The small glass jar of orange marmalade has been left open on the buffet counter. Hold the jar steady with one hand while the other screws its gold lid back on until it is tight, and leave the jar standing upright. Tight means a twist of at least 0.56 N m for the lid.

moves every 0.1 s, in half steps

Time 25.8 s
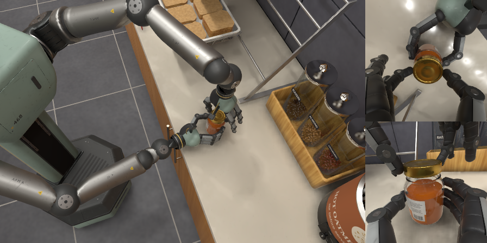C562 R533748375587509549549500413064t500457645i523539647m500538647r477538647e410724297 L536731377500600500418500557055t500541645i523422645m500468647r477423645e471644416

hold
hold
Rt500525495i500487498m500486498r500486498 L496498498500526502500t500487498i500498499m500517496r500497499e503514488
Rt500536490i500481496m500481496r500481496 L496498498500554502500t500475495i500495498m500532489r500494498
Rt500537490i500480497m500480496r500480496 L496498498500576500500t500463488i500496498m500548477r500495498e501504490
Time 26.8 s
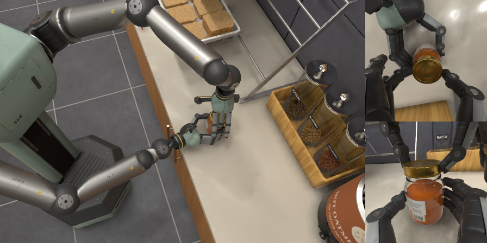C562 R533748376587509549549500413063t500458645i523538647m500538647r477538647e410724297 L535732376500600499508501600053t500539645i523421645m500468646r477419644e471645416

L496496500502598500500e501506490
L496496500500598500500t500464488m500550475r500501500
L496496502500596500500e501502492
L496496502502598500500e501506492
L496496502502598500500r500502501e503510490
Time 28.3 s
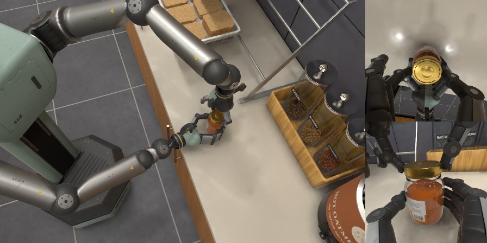C562 R533748375587509549549500413063t500458645i523538647m500538647r477538647e410724297 L535732377500600500539500408053t500538645i523422645m500468647r477423645e471644417

L498496502500550500500
L498496500500528498500e502506494
hold
L498496500500504500500
hold
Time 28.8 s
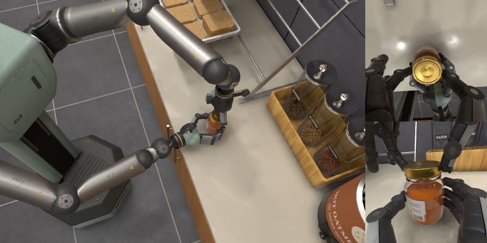C562 R533748376587509548548500412063t500458645i523538647m500538647r477538647e410724297 L535732378500600500517500401053t500538645i523422645m500468647r477423645e471645417

hold
L498496500500528500500
L498496500500554500500e501506490
L498496502500560500500
L500496500500552500500
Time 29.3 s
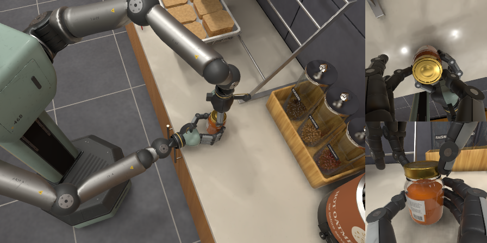C562 R533748375587509548548500412063t500457645i523538647m500538647r477537646e410724298 L535732378500600500490500401053t500538645i523422645m500468647r477423645e471645417

L498494500502534500500
hold
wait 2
Rt500529494i500485498m500484498r500485498 Lt500472493m500540484
Rt500510499i500495500m500495500r500495500 Lt500490499m500515497
Rt500499500i500501500m500501500r500501500 Lt500501500m500500501
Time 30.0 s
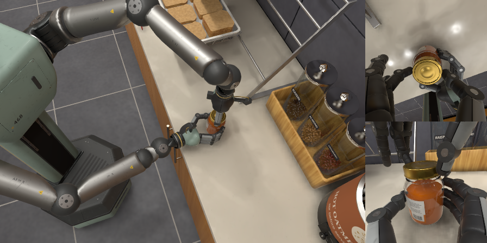C562 R533748375588509547547500412064t500457645i523538646m500538647r477537646e410724298 L535732378500600500477500403054t500539645i523422645m500467647r477423645e471644416

Lm500499500
Ri500501500m500501500r500501500 Lt500501500
Rt500500499i500501500m500501500r500501500 Lm500500499
Rt500498500i500503500m500503500r500503500 Lt500502500m500498500
Rt500494500i500508500m500509500r500509500 Lt500506500i500492496m500492500r500492496
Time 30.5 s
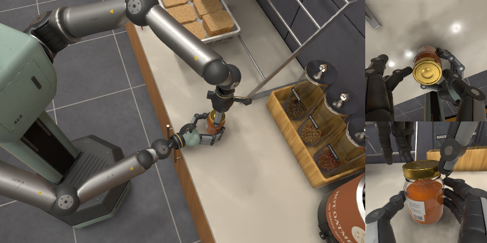C562 R533749375587509549549500413068t500454645i523541647m500540647r477540647e410724297 L536732377500600500475500403059t500542645i523422645m500465647r477423645e471644416

Rt500489500i500510500m500511500r500512500 Lt500511500i500486492m500489500r500486492
Rt500492500i500509500 Lt500512499i500486492m500490499r500483490
Rt500496500 L496498500t500506500i500487491r500487491
Rr500502500 Lt500501500i500488491r500488492
Lt500497500i500490493m500499500r500491493
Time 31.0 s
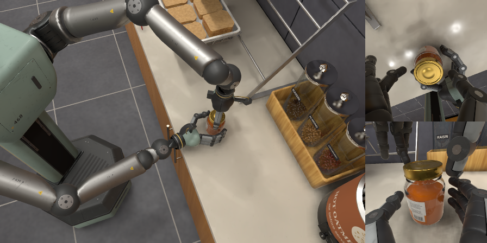C562 R533749376587509549549500413087t500446645i523551647m500551647r477552647e410724297 L536732378500600500475500403081t500553645i523405635m500454646r477404635e471644416

Lt500495500r500493495
L496494500i500496497
R486496493 L494476500r500497497
R471494486 L492452501t500499500r500499499
R452492473 L480422505r500499499
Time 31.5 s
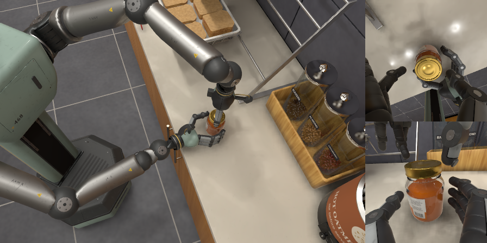C562 R531748374587509549549500413087t500447645i523551647m500551647r477552647e408725294 L535727378500600500475500403077t500548645i523397629m500453647r477398629e470641416

R434490463e464508435 L463404509
R425490459e459504427 L447410516e477452537
R421490458e453504429 L438432520
R429490461e452504437 L449462518
R436490463e458502447 L465480512
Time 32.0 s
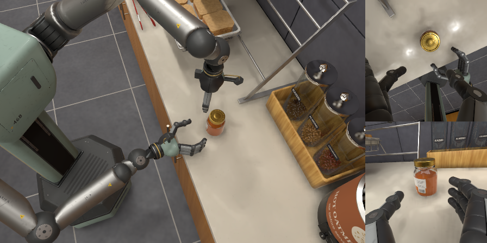C562 R512746364587509549549500413087t500447645i523551647m500551647r477552647e396726275 L523707382501600500475500403077t500548645i523397629m500453647r477397629e463629427

R454494473e469500462 L482492503
R469496484e479500479
R484498493e491500491 L496500500500500500500
Re498500498
R498498500
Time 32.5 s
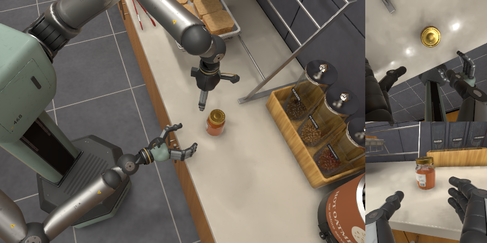C562 R505746360587509549549500413087t500447645i523551647m500551647r477552647e391726269 L521707382500600500475500403077t500548645i523397629m500453647r477397629e463628429

L498496500
hold
hold
hold
hold
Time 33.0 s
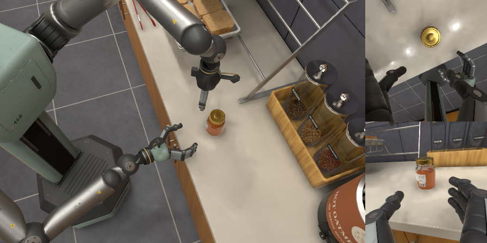C562 R505745359587509549549500413087t500447645i523551647m500551647r477552647e391726269 L521707382500600500475500403077t500548645i523397629m500453647r477397629e463628429

hold
hold
hold
hold
hold
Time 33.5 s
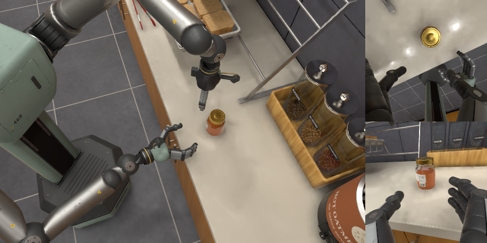C562 R505745359587509549549500413087t500447645i523551647m500551647r477552647e391726269 L521707382500600500475500403077t500548645i523397629m500453647r477397629e463628429

done
